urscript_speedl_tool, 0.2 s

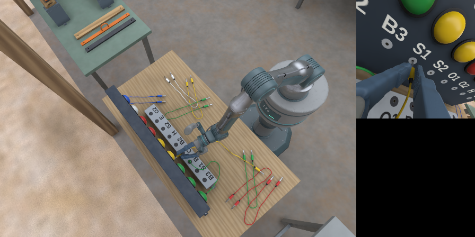R -108 1228 262, -87 30 -38, -48 -42 77, 12. Base. Camera 1382, -9 93 36, 100 9 0

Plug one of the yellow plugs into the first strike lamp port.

speedl(in_tool([0.011, -0.001, 0.026, 0.00, 0.00, 0.00]), a=5)
rq_move(254)
set_base([0.000, 0.000, 0.00])
